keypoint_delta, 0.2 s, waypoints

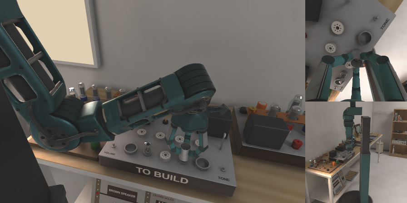R 102 381 372, 1 100 0, -29 0 -96, 23, tips 0 -19 151, 17 10 152, -18 10 151. Base. Camera 497, 1 52 85, 100 -2 0

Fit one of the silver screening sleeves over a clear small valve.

R501515500494499487502499514t500527484i463480471m536480473 B500500500
